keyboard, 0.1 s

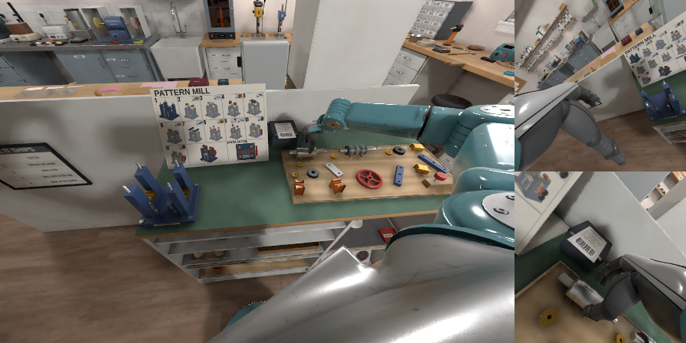R 209 452 555, 0 100 0, -7 0 100, 52, tips 15 13 125, 24 80 126, 7 80 125. L -375 60 111, 0 100 0, 50 0 -87, 96, tips 15 12 123, 21 -106 124, 4 -106 125. Base. Head -30 48. Camera 1383, 0 74 67, 100 0 0

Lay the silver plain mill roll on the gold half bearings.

R> f8 x1
